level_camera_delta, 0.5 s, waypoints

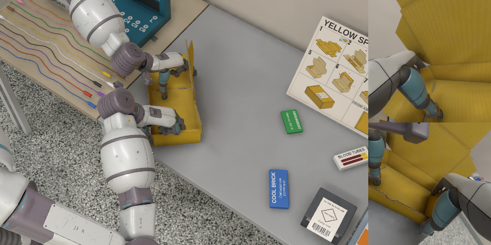R -64 1429 879, 9 100 1, 99 -9 9, 65, tips 21 0 153, 22 117 155, 9 54 93. L -15 1449 1099, 29 96 -3, -76 21 -61, 81, tips 22 15 151, 22 -120 155, 8 -54 93. Base. Camera 1483, 0 84 54, 100 0 0

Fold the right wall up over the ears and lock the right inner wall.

R501508497498504502497t500501500i492493499m500500502 L499516503502499497485t501493502i498507501m500498502 B500500500
